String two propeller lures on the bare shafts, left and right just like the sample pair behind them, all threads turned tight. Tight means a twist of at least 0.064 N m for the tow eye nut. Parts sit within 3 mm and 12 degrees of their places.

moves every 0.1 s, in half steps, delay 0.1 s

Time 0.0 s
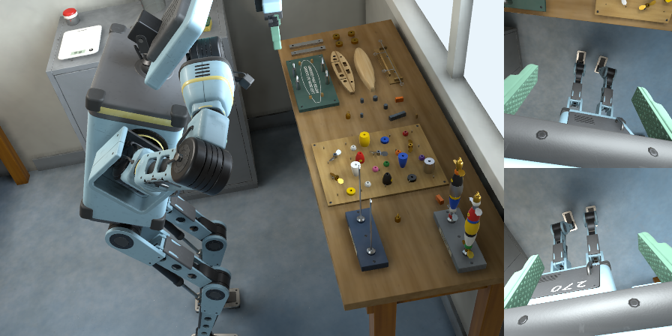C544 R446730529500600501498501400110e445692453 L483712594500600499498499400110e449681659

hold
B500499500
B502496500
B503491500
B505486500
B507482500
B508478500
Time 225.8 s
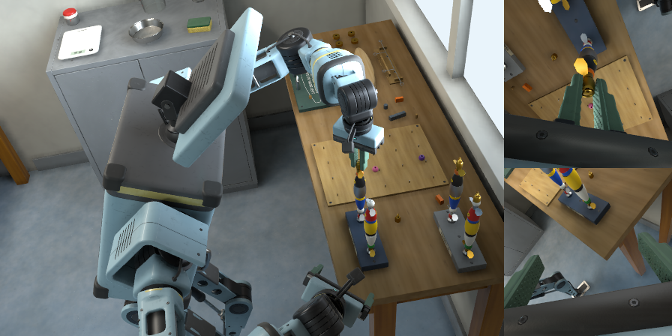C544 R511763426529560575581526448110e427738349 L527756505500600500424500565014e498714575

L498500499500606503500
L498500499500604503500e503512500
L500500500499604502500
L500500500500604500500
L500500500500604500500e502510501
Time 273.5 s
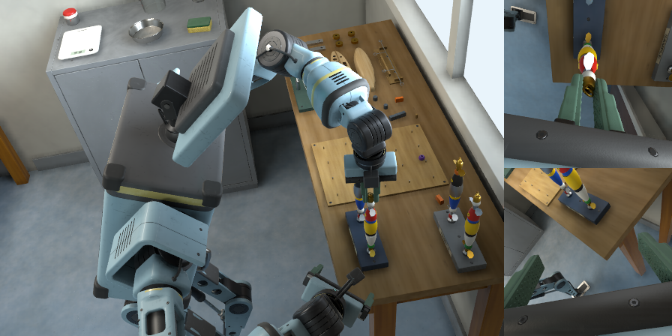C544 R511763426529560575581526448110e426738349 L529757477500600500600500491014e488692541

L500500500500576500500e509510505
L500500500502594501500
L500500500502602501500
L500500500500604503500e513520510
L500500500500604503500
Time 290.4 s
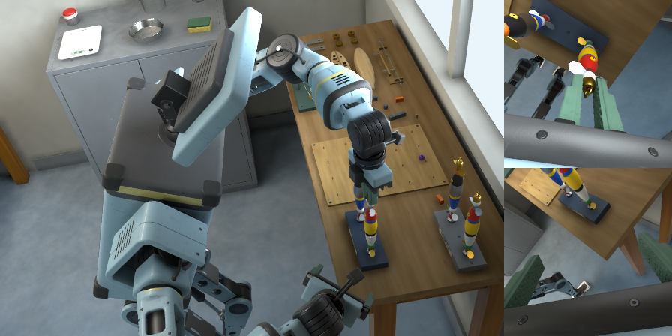C544 R511763426529560575581526448110e426737349 L529757477500600500530500405014e493699545

L500500500500606503500e508516503
L500500500500606503500
L501502498502604501500
L501500498502606501500e507516498
L500500497502604501500
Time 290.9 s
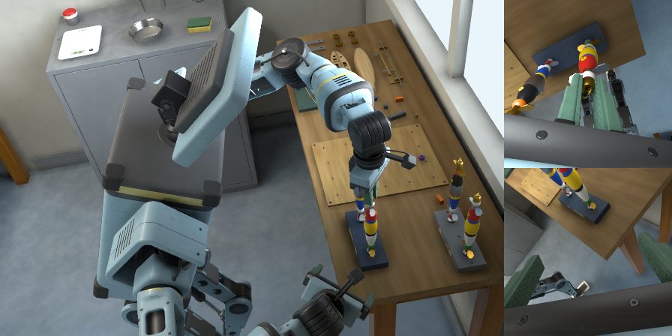C544 R511763426529560575581526448110e426738349 L529757477500600500438500421014e495704546

L498502499502604501500
L498502499499606502500e507516501
L498500499500606503500
L500500497500604503500e503512500
L498500499500606503500
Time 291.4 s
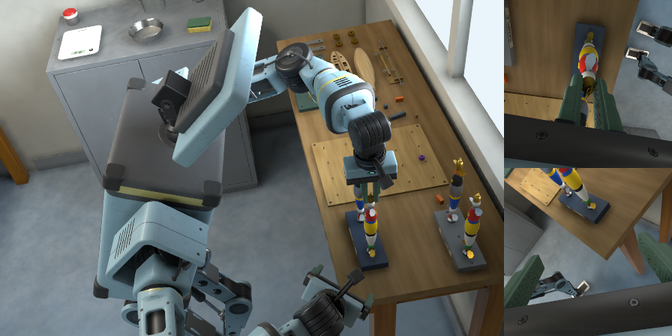C544 R511763426529560575581526448110e427738349 L530757477500600500400500506014e497708547

L498500499500606500500
L498500499499606502500e504510501
L498500499500604503500
L498500499502604501500
L498500499502604501500e502508497
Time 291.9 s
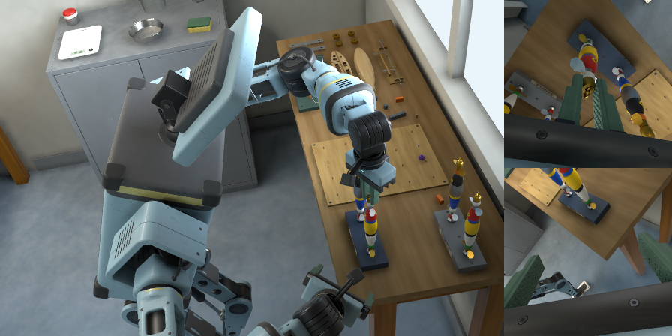C544 R511763426529560575581526448110e426737349 L530757477500600500449500586014e498711547

L498500499500604503500
L498500499500606503500
L500500500502606501500e502508497
L500500500502596501500
L500500500500582503500
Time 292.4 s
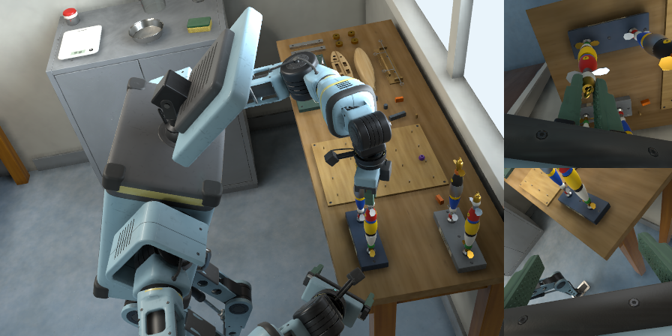C544 R511763426529560575581526448110e426737349 L530757477500600500542500591014e499714547

L500500500500558503500
L500500500500528500500
hold
hold
L500500500500500500511
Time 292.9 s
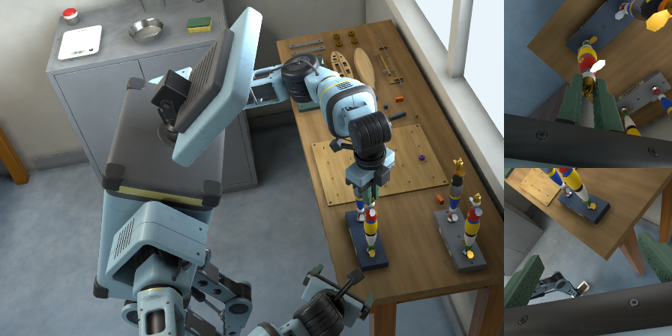C544 R511763426529560575581526448110e426737349 L530757477500600500576500564014e499716547

hold
hold
hold
L500500500500494500500
L500500500500476500500e497488500
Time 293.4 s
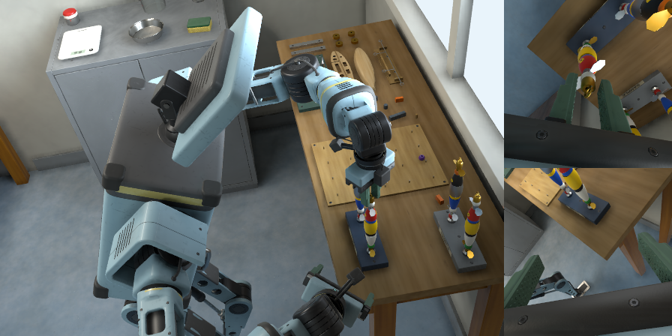C544 R511763426529560575581526448110e426737349 L530757477500600500577500564025e499716547

L500500500500452500500
L500500500500426497500
L500502500500406497500
L500500500498398499500e499492502
L500500500500394500500
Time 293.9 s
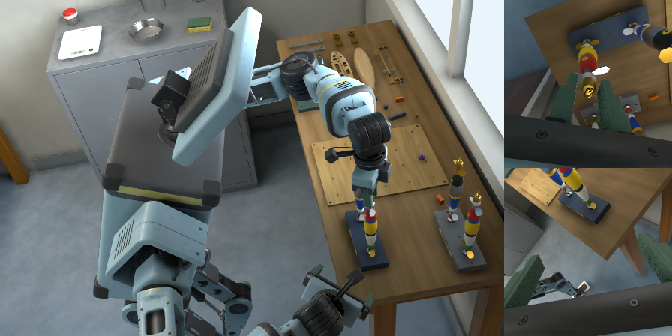C544 R511763426529560575581526448110e426737349 L530757477500600500535500594025e499714547

L500500500500396500500e496486499
L500498500500396497500
L500498500500396497500
L500500500500396500500e494486501
L500500500500396500500
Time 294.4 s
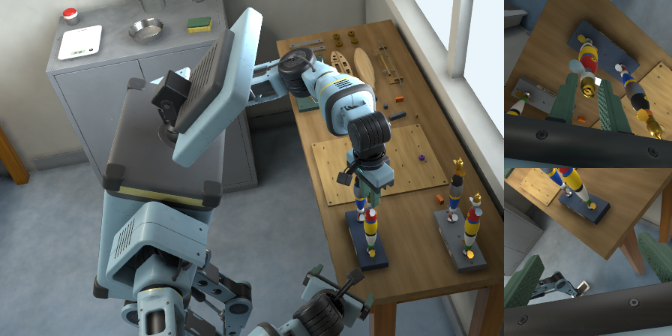C544 R511763426529560575581526448110e426738349 L530757477501600500442500582025e498711547

L500500500498396499500
L498500499498396499500
L500500500500396500500e496486499
L500500500501394498500
L500498500500394497500e493482499
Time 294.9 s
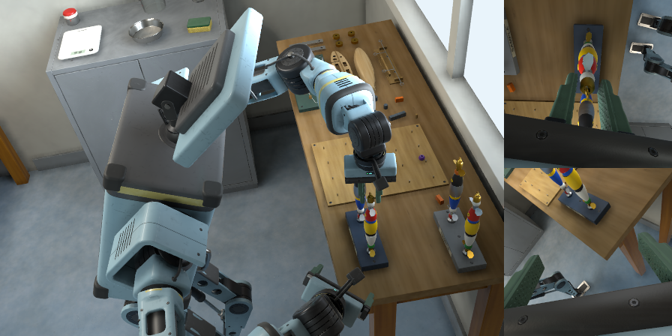C544 R511763426529560575581526448110e426738349 L529757477500600500400500499025e497708547

L500502500498396499500
L502498501498396499500e494484498
L500502500500396500500
L498500499500396500500e491482495
L500498500498396499500
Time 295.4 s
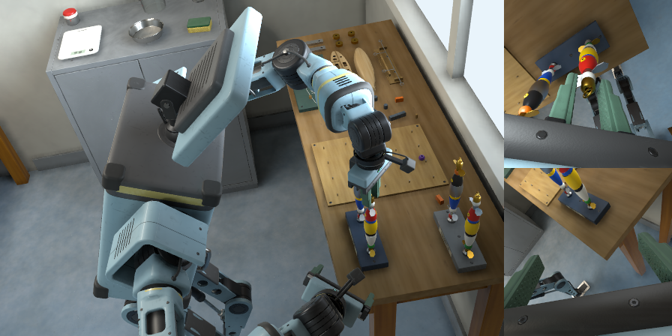C544 R511763426529560575581526448110e427737349 L529758477500600500444500417025e495704546

L500500500500396497500e488478498
L500500500500396497500
L500500500498398499500
L500500500500412500500e491486495
L500500500500430500500
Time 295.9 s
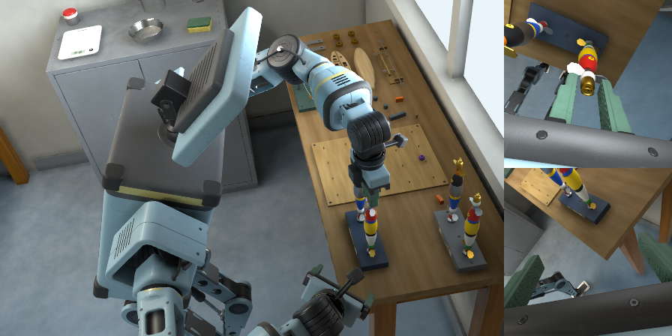C544 R511763426529560575581526448110e426737349 L529758477500600500536500407025e493699545

L500500500500458500500
hold
hold
hold
L500500500500500500492
hold
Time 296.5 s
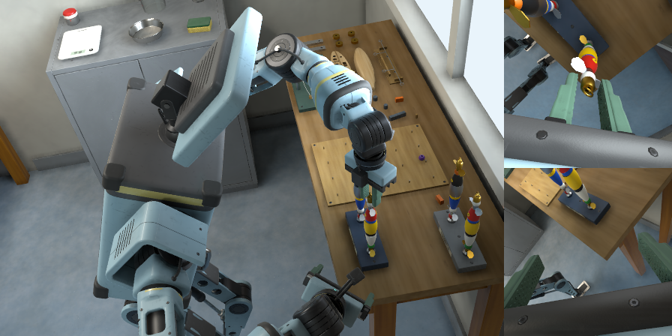C544 R511763426529560575581526448110e426737349 L529758477500600500565500424025e492698544

hold
L500500500500500500493
hold
L500500500500500500494
hold
L500500500500500500494
L500500500500514500500
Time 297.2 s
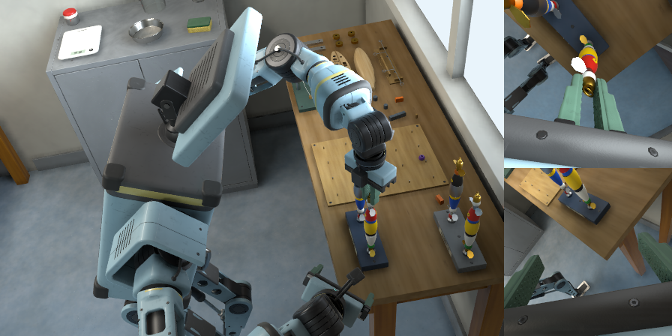C544 R511763426529560575581526448110e426737349 L529758477500600501565501424014e492698544

L500500500500538500500
L500500500500566500500e505508504
L500500500500590500500
L500500500502602501500
L500500500500608503500e509518505
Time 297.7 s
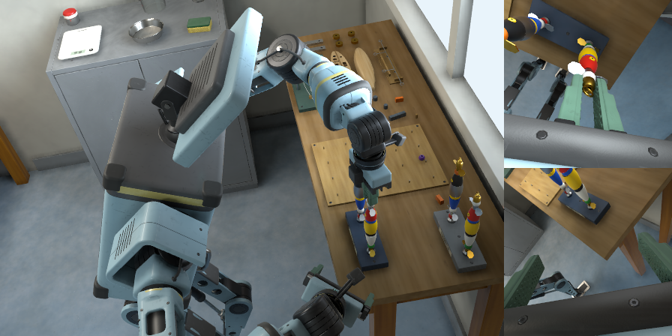C544 R511763426529560575581526448110e427738349 L529757477501600500525500403014e493700545

L500500500500608503500
L500500500502608501500
L501500498502608501500e506514499
L500500497500610503500
L500500497502610501500
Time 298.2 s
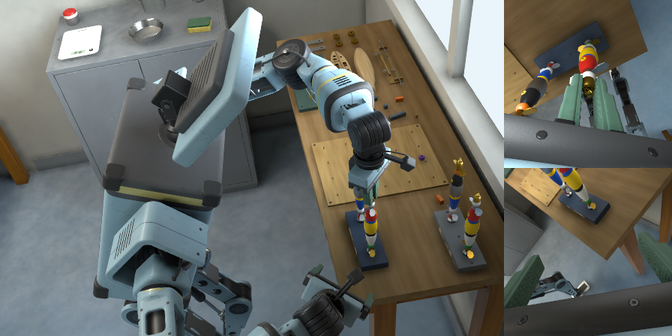C544 R511763426529560575581526448110e426737349 L529757477500600500433500426014e496705547

L500500497502610501500e503514502
L498500499500610503500
L498500499500608503500
L498500499500608503500e503512502
L498500499499610502500
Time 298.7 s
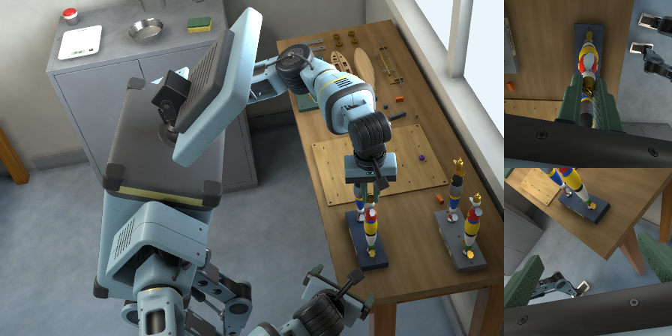C544 R511763426529560575581526448110e426738349 L530757477500600500402500518014e497709547

L498500499500610503500e502508501
L498500499502610501500
L498500499502610501500
L498500499500610503500e503512500
L500500500500610503500
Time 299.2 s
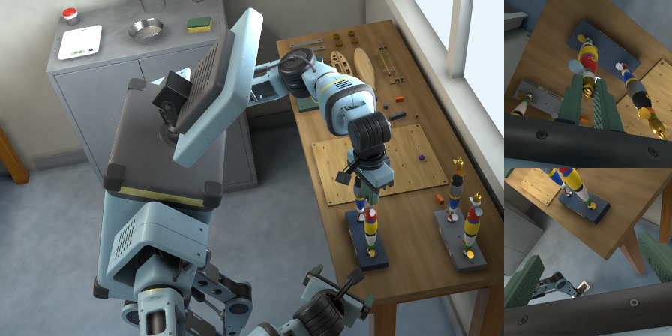C544 R511763426529560575581526448110e427738349 L530757477500600500462500593015e498712547

L500500500499610502500
L501502498502602501500e501508498
L501502498500586500500
L500500500500560500500
L500500500500530500500
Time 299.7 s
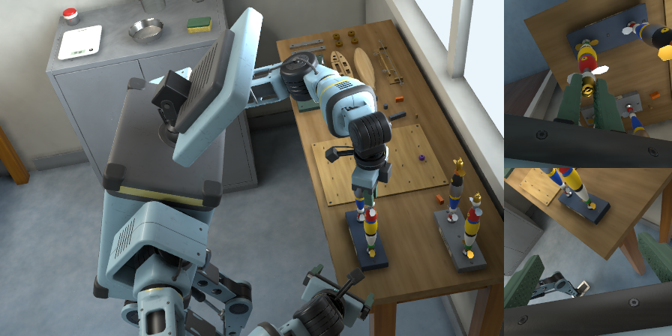C544 R511763426529560575581526448110e427738349 L530757477500600500552500586015e499714547

hold
hold
L500500500500500500516
hold
hold
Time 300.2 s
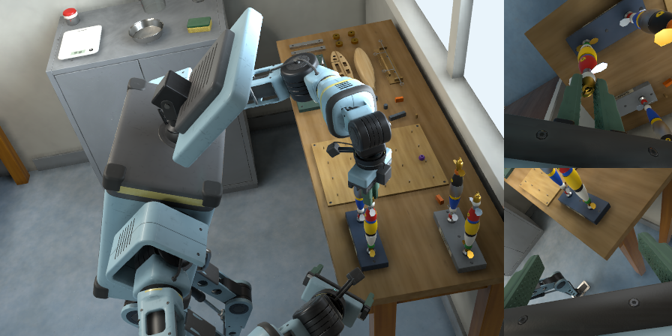C544 R511763426529560575581526448110e426738349 L530757477500600500562500578017e499715547

hold
L500496500
L498474499
L493450502
L468440515e491460521
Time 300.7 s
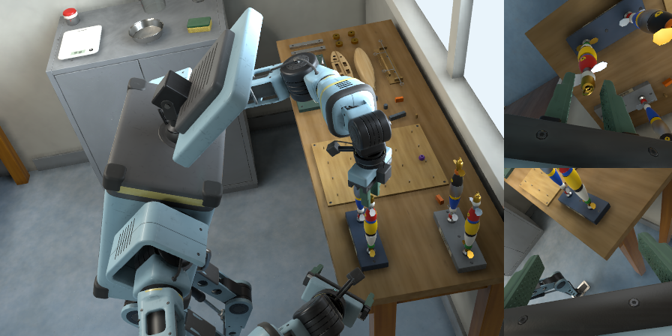C544 R511763426529560575581526448110e426738349 L530755477500600500562500578031e499714547

L441448529
L423462539
L420476539
L437484531
L457490522
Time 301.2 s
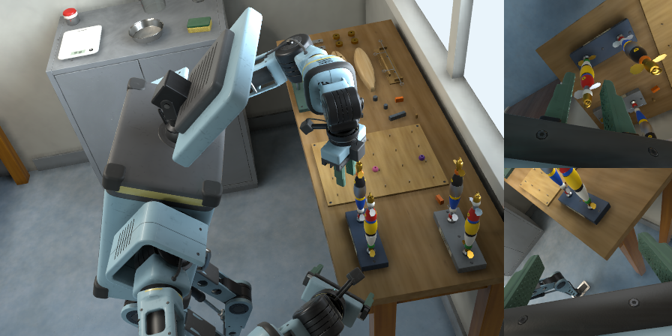C544 R511763426529559575581526448110e426738349 L514743485501600500563499578031e497707558

L476496511500500503500
hold
hold
hold
L500500500
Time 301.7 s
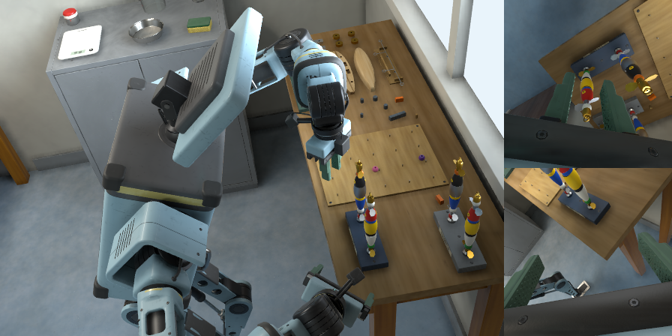C544 R511763426529560575581526448110e426738349 L509742488500600500562500578031e497706562

hold
hold
hold
hold
hold
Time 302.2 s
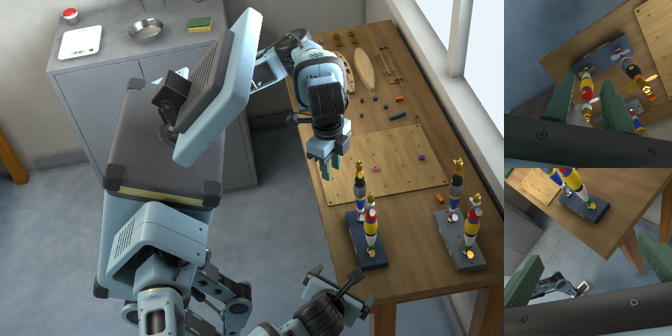C544 R511763426529560575581526448110e426738349 L509742488500600500563500578031e497706562

hold
hold
hold
hold
hold
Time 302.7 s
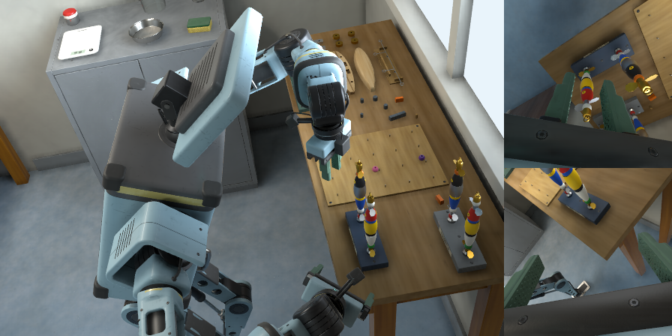C544 R511763426529560575581526448110e426738349 L509742488500600500563500578031e497706562

done
